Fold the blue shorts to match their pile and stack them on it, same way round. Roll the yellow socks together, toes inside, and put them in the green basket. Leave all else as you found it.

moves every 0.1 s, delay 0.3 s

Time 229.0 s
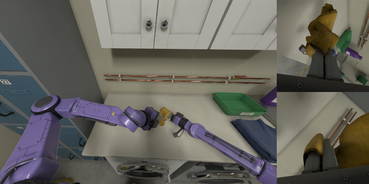C540 R546635356440521577434433466008e624603245 L528607323565562543544423545007e409574313 E511540

R500500500488504516500 L502501500
R500500500487504516500 L502501500
R500500501488504515500 L501501501
R500500501488504515500 L501502501
R500500501488504516500 L501502501
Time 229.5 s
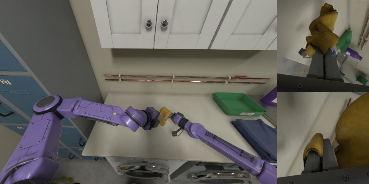C540 R546635356440521577453413487008e624603245 L529608324565562543544423545007e411575314 E511540

R500500500487504516500 L502502501
R500500500487504516500 L502502501
R501500501487505516500 L502502501
R500500501487505516500 L501502501
R500500501488504516500 L501501501
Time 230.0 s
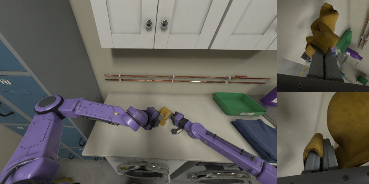C540 R546635355440521577475403507008e624603245 L530609325565562543544423545007e412575314 E511540

R500500500488504515500 L501501501
R501501500490503513500 L502501500
R501500501492503510500
R500500501495501506500
R500500501
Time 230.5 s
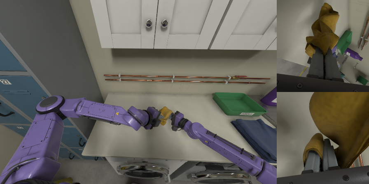C540 R546635355440521577499403526008e624603245 L531610326565562543544423545007e412576314 E511540

hold
hold
hold
hold
R501500501498501503500 L500500500
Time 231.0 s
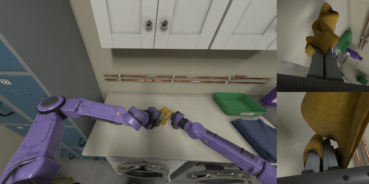C540 R546635356440521577506405531008e624603245 L532611326565562543544423545007e413576315 E511540

R501500501495502506500 L500501501
R500500501492503510500 L500502501
R500500501490503513500 L500502502
R500501500488504515500 L500502502
R501501500487504516500 L500502502
R501500500487504516500 L500502502
R501500501488504516500 L501502503
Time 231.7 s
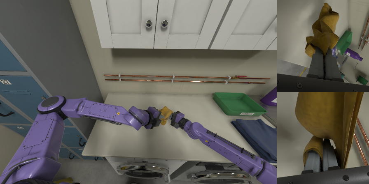C540 R546635356440521577516409538008e624603245 L532611326565562543544423545007e413576315 E511540

R501500501488504516500 L501502503
R501501501488504516500 L501502503
R501500501487504516500 L500502503
R501501501487504516500 L500503503
R501500501487504516500 L500503502
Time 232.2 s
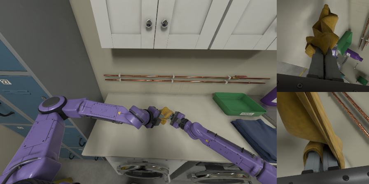C540 R546635356440521577542426553008e624603245 L533613328565562543544423545007e413577315 E511540

R501501500488504516500 L500503502
R501500500488504515500 L501502502e501505500
R501501500488504515500 L501502503
R500500501487504516500 L501502503
R500501501487504516500 L500502503
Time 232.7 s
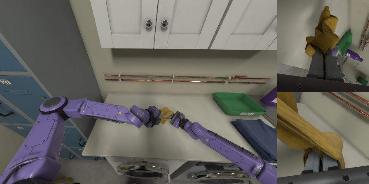C540 R546635356440521577561449561008e624603245 L533614330566562543544423545007e414578315 E511540

R500500501487504516500 L500502503
R501500501488504516500 L500502503
R501500500488504516500 L501503503
R501501500488504516500 L501502503
R501501500487504515500 L501502503
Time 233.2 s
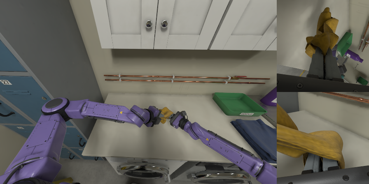C540 R546635356440521577574478564008e624603245 L534616332566562543544423545007e414580315 E511540

R500501501487504515500 L501502503
R500500501487504516500 L501503503
R500500501488504516500 L500502503
R501500500488504516500 L500502503
R501500500488504515500 L500502503
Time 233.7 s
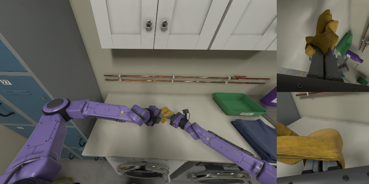C540 R546636356440521577579505561008e624603245 L534617333566562543544423545007e414580315 E511540

R501501500489504513500 L501502502
R500501500492503510500 L500502502
R500501500495501506500
R500500500
hold
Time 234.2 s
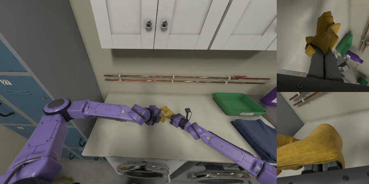C540 R546636356440521577578535551008e623604245 L535618335566562542544423545007e415581315 E511540

L499500499501500501500
hold
hold
hold
hold
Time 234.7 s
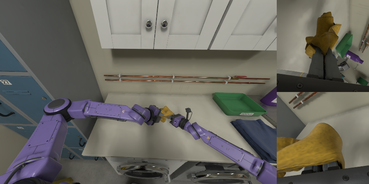C540 R546636356440521577577540550008e624603245 L535618335565562543544423545007e415581315 E511540

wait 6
R500500500498501503500 L500501500
R500500500496502506500 L500503500
R500501500492503510500 L500507500
R500501500490503513500 L500509500499501500500
R500500500488504514500 L500511501
R500500500488504515500 L500511502
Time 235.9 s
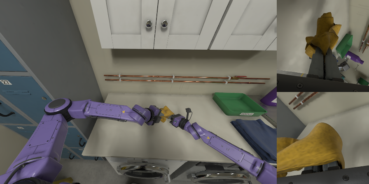C540 R546635356440521577576544547008e623604245 L535619335565562543545423545007e415581316 E511540

R500500500488504515500 L501512502500500500500
R500500500488504515500 L502513501
R499500500488504515500 L503514501e503512500
R499500500488504515500 L503515502e503512500
R499500500490503513500 L502513502
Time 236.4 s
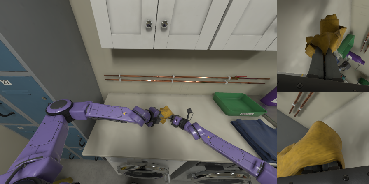C540 R546636356440521577566567533008e624604245 L535624336565563542545423545007e416584316 E511540

R500499500492502510500 L501510502
R500499500496501506500
hold
L500501499
hold
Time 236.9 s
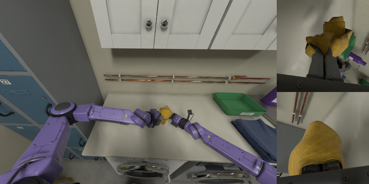C540 R546635356440521577554582519008e623603245 L537628337565563542544423545007e417587316 E511540

hold
L499501499
L499501499500500500533
hold
R500500500
hold
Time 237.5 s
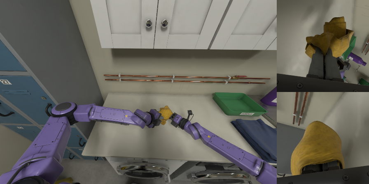C540 R546635356440521577552584518008e623603245 L537629337566562543544423545007e417587316 E511540

hold
hold
hold
hold
hold
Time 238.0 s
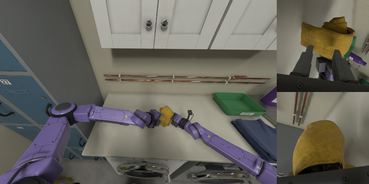C540 R546635356440521577552584518008e624603245 L537629337566562543544423545040e417587316 E511540

L500499500
hold
hold
hold
L500500500500500500540
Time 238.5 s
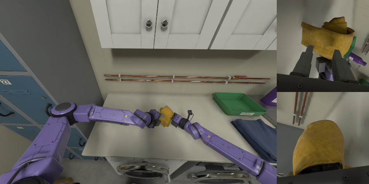C540 R546635356440521577552584518008e624603245 L537629337566562542544423545040e417587316 E511540

L498498499500500500540
L495495497500500500540
L491490494500500500513
L488487492
L486486491500499501500
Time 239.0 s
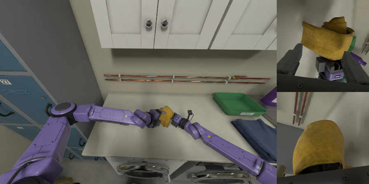C540 R546635356440521577552584518008e623603245 L536628336566563542544423545091e416586315 E511540

L487487493499499501500
L492487500497500503500
L498489509494501504500
L501489516492502506500
L503490517491502506500
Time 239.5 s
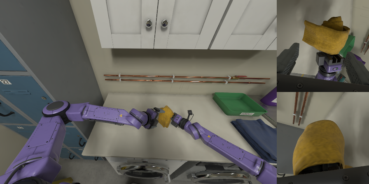C540 R546635356440521577552584518008e624603245 L531623334564564542545424546094e412582314 E511540

Re500500500 L503489517491502506500e510487504
L502489516492501506500e512491504
L502490513493501505500e509492503
L501493510495501504500
L501496506497501502500
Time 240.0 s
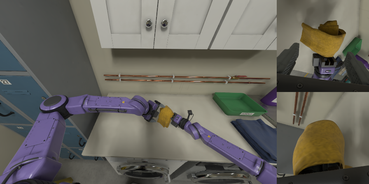C540 R546635356440521577552584518008e623603245 L532618341559574532553435554094e416575316 E511540

hold
hold
hold
hold
hold
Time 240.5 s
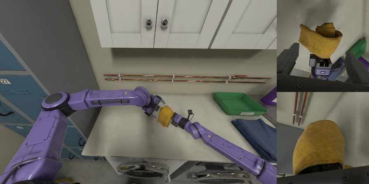C540 R546634356440521577552584518008e624603245 L532615344557578527556439557094e418573316 E511540

L502503501
L504506502499500499500
L506510504498500498500
L508513506498499498500
L509515507498499498500
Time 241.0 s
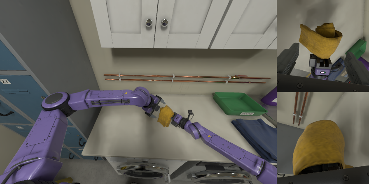C540 R546634356440521577552584518008e624603245 L533616344557578527556439557094e418573316 E511540

L510515507499499498500
L511515507500500497500
L512514507502500497500
L512513507502499497500e509512502
L511513507503499497500e507514501
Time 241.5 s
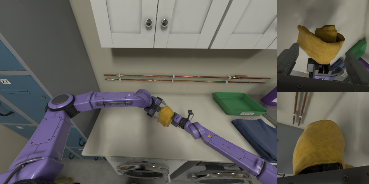C540 R546634356440521577552584518008e624603245 L536622346559577526553439559094e421576317 E511540

L512513507503499496500
L512513507504499495500
L512513507505498494500
L513512508506498493500
L513511509506498492500
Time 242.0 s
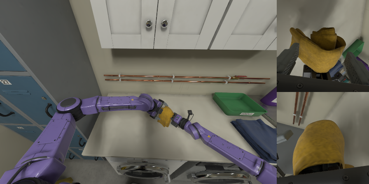C540 R546636356440521577552584518008e623603245 L542629350563572530549434557094e425583318 E511540

L513511509506498492500
L513510508506498493500
L513510508505498494500
L511509507504498495500
L508507505503499496500
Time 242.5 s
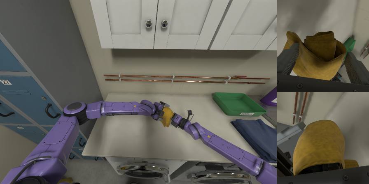C540 R546636356440521577552584518008e623603245 L547634353569563537540425552094e427589318 E511540

L504504503
hold
L500500500
hold
hold
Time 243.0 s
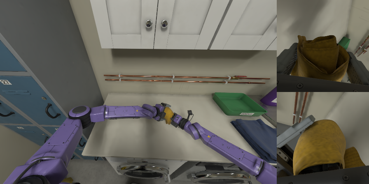C540 R546636356440521577552584518008e623603245 L551637356572556541535420549094e430595317 E511540

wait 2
L500500500500500500490
L500500500500500500490
L500500500500500500490
L500500500500500500490
L500500500500500500490
L500500500500500500490
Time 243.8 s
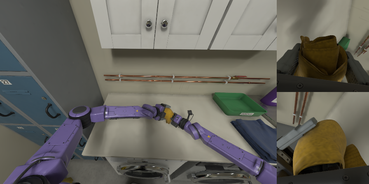C540 R546636356440521577552584518008e623603245 L551637356572556541535420549084e430595317 E511540

L500499500500500500490
hold
hold
hold
hold
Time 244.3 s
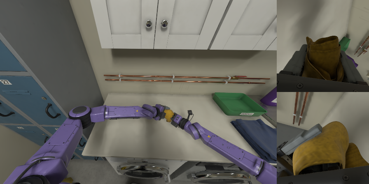C540 R546635356440521577552584518008e624603245 L551638355572556541535420549060e430595317 E511540

hold
hold
hold
R500501499499500500505
hold
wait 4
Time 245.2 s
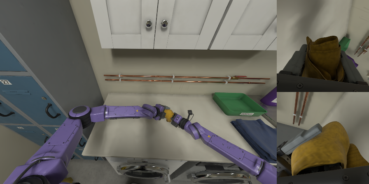C540 R546635356440521577552584518012e624603245 L551637355572556541535420549061e430595317 E511540

L497501504
L495501507
L493502509
L492502510
L492502510
R500501499 L492502510501499500497
L493502510501499500496
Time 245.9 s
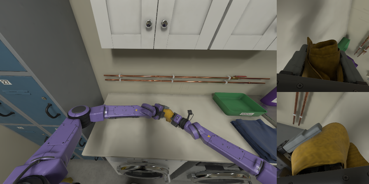C540 R546635356440521577552584518012e624603245 L550638358572556541535420549060e429594317 E511540

L493502510
L495501508500500500497
Le498503499
L499500502500500499497
hold
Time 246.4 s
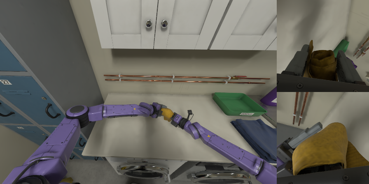C540 R546635356440521577552584518012e623603246 L547639361572556541535420549054e428594317 E511540

L500499501501500499497
L500499500500500500500
L501499500500500500497
hold
hold
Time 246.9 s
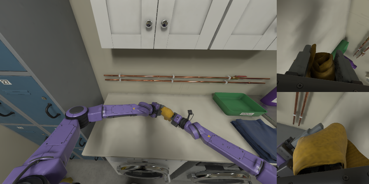C540 R546635356440521577552584518012e624603245 L546639362572556541534420549049e427595317 E511540

hold
L500498501500499499497
L500498501500499499496
hold
L501499500
hold
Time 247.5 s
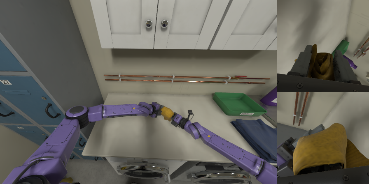C540 R546635356440521577552584518012e624603245 L546639362572556541535420549045e427595317 E511540

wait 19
L501498501500500500495
hold
hold
L502498500500500499495
hold
L502498500500500499495
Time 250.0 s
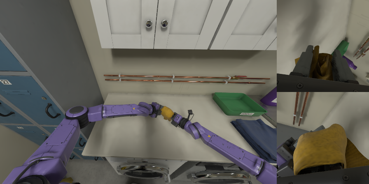C540 R546635356440520577552583518012e624603245 L546639362571556541535420549040e427595317 E511540

hold
L502497499500500499495
hold
L502497499500500499495
hold
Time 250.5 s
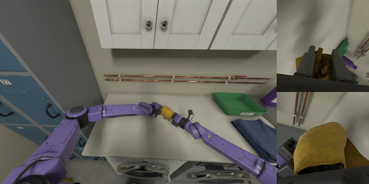C540 R547635356440520577552583518012e624603245 L546640362571557541535420549032e427595317 E511540

L503498499500500499495
hold
L503498498500500499495
hold
L502498498499500499495
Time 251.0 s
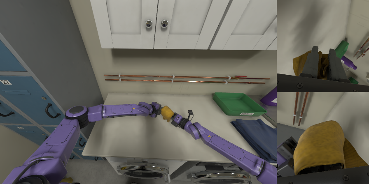C540 R546635356440521577552584518012e624603245 L546639362571556542535420549021e427595317 E511540

hold
L503498499499500499495
hold
L503498498500500499496
hold
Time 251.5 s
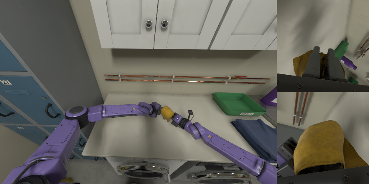C540 R547635356440521577552584518012e624603245 L546639362571556542535420549013e427595317 E511540

L503498498500501499496
hold
hold
hold
L501499501499500499497
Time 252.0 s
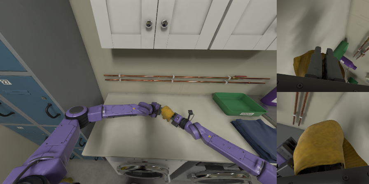C540 R547635356440521577552584518012e624603245 L546639362571556542535420549011e427594317 E511540

L498500504
L496500506
L495501508500500500497
L495502508
L494502509
L493502509
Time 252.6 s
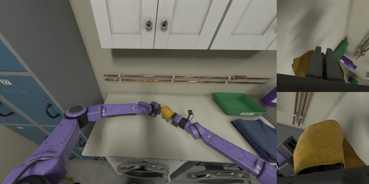C540 R546635356440521577552584518012e623603245 L545639364572556541535420549009e426594317 E511540

L493502510500499499497
hold
L496501506500499500500
hold
hold
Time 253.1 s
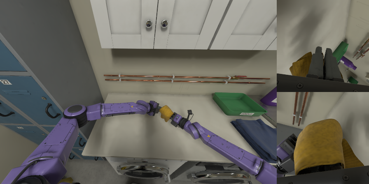C540 R546635356440521577552584518012e623603246 L543640366572556541535420549008e426593317 E511540

hold
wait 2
L500499500
L503498496
L505498493
L507498492
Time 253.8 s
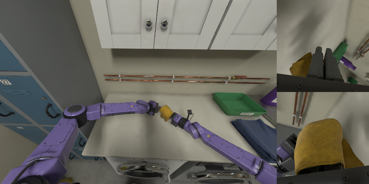C540 R546635357440521577552584518012e623604246 L543640367572556541534420549008e426593317 E511540

L505498494
hold
hold
hold
R499500500500500500513
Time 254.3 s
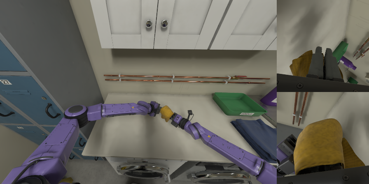C540 R546635356440521577552584518013e624603245 L545640364572556542534420549007e426593317 E511540

hold
hold
hold
hold
hold
hold
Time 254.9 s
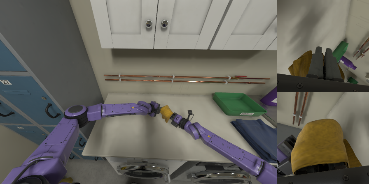C540 R546635356440521577552584518022e623603245 L545640364572556541534420549008e426593317 E511540

hold
hold
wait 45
R499501499500500500514
hold
hold
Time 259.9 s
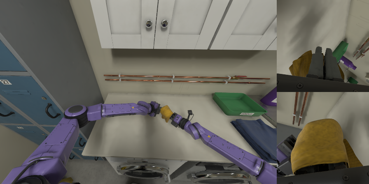C540 R546635356440521577552584518022e623603245 L545640364572556541534420549008e426593317 E511540

R499500500
hold
hold
hold
hold
